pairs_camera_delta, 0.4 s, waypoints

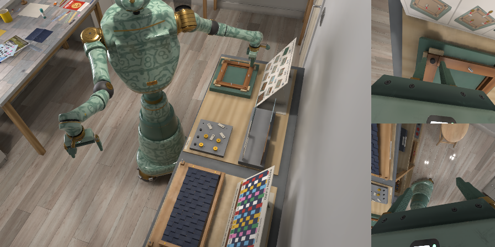R -428 121 1346, 6 61 79, -96 25 -11, 110. L 451 -409 2096, 7 61 79, -32 76 -56, 32. Base. Camera 1510, -6 -62 -79

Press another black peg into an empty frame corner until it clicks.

R: position x=+0 y=+0 z=+0 | L: position x=-52 y=+42 z=-59 rotation rx=-0.1 ry=-0.1 rz=+0.1 | base forward=+0 left=+0 turn_left=+0.0
